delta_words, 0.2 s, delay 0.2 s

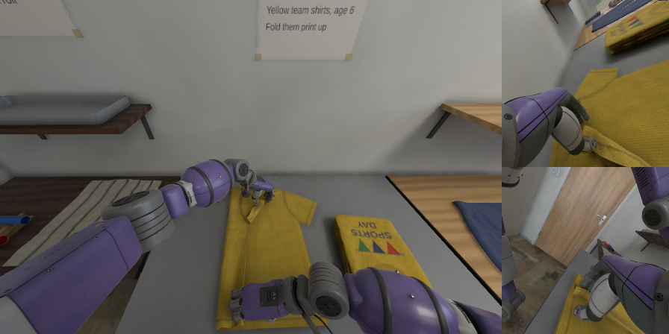R -7 547 81, -27 96 0, -96 -27 0, 38, tips 15 20 124, 21 73 125, 4 73 126, -13 73 122. L 48 548 433, -2 100 -1, -91 -3 -41, 35, tips 15 -22 124, 21 -72 125, 4 -72 125, -12 -72 122. Base. Head 0 40. Camera 583, 0 64 77, 100 0 0

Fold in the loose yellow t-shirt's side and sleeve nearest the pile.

R right 39 up 12 away 1 cw 1 tipright 3 open 1t500500500i499500499m500500500r500500500 L right 22 up 12 near 10 ccw 1 tipright 1 close 1t500501500i500500500m500499500r500499500 B500500500
